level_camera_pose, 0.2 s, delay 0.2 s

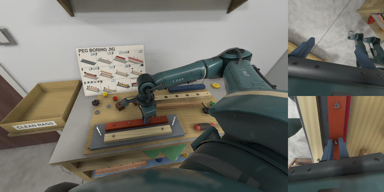R 7 441 321, 0 100 0, -40 0 92, 15. L -558 212 -189, 0 100 0, 81 0 59, 110. Base. Head -36 42. Camera 501, 0 67 74, 100 0 0
R502610330500600500460500592015 L361553203500600500581500559110 B500500500 E500500

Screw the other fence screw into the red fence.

R502610330500600500410500543015
